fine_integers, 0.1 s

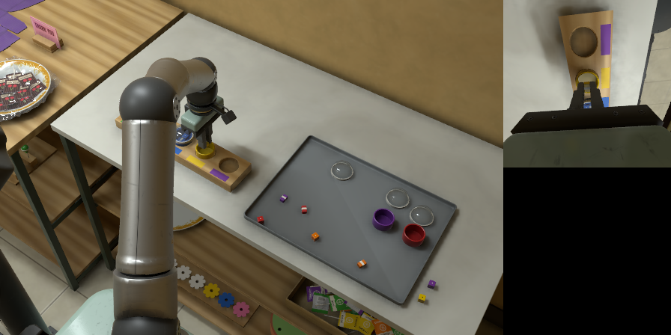R 568 274 68, 0 1 -100, -100 4 0, 11. Base. Camera -213 -367 1181, 54 34 -77, 55 -84 1
56800,27442,6800,-21713,22660,63,1100,0,0,0

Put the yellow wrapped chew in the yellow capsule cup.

56747,27399,6453,-21715,22662,59,747,1,13,0
